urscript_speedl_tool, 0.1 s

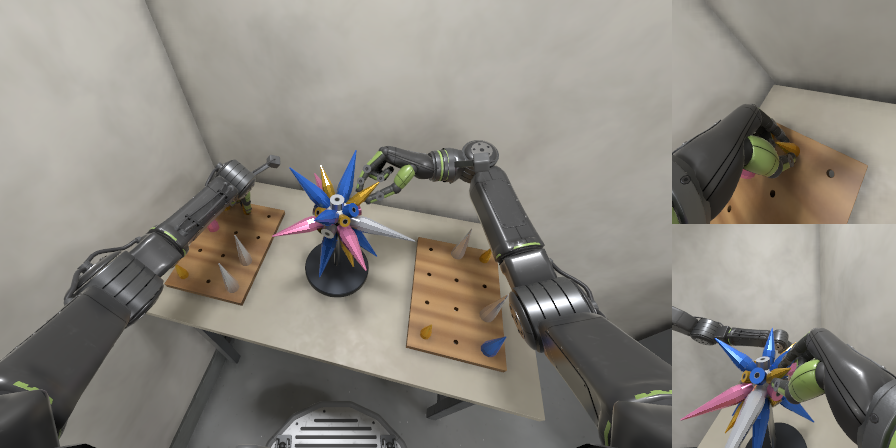R 55 424 411, -74 52 -44, -68 -52 52, 6, tips 16 30 124, 16 57 124, 7 45 62, -10 43 56, -22 42 51. L -254 634 557, 5 100 4, 64 0 -77, 5, tips 15 -32 124, 15 -61 125, 6 -44 73, -10 -40 65, -21 -39 59. Base. Head 0 52. Camera 1417, 0 79 61, 100 0 0

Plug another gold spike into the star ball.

speedl(in_tool([0.000, 0.000, 0.000, 0.00, 0.00, 0.00]), a=5) # right
rq_move(255) # right
set_thumb([0.000, 0.000, 0.000]) # right
set_index([0.000, 0.000, 0.000]) # right
set_middle([0.000, 0.000, 0.000]) # right
set_ring([0.000, 0.000, 0.000]) # right
set_little([0.000, 0.000, 0.000]) # right
speedl(in_tool([-0.006, -0.003, -0.019, 0.00, 0.00, 0.00]), a=5) # left
rq_move(255) # left
set_thumb([0.000, 0.000, 0.000]) # left
set_index([0.000, 0.000, 0.000]) # left
set_middle([0.000, -0.002, -0.010]) # left
set_ring([0.000, 0.000, -0.011]) # left
set_little([0.000, 0.000, 0.000]) # left
set_base([0.000, 0.000, 0.00])
set_head([0.00, 0.00])
